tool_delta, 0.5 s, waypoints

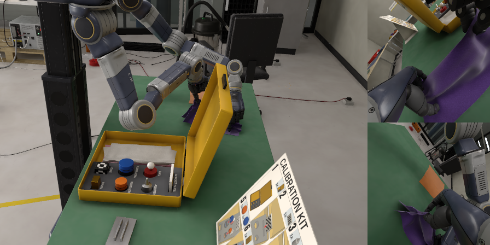R 94 659 1330, 26 97 0, 5 -2 100, 0, tips 15 39 123, 17 52 125, 7 45 63, -10 43 56, -22 41 51. L 234 757 1310, 3 100 -2, 5 2 100, 42, tips 15 -6 124, 15 -84 126, 7 -44 74, -10 -40 66, -21 -39 60. Base. Camera 771, 3 50 87, 100 -6 0

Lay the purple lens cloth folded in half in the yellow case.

R500500500t504531484i506470483m500500500r500500500l501500500 L498500501500500500515t499511500i500491500m500500500r500500500l500500500
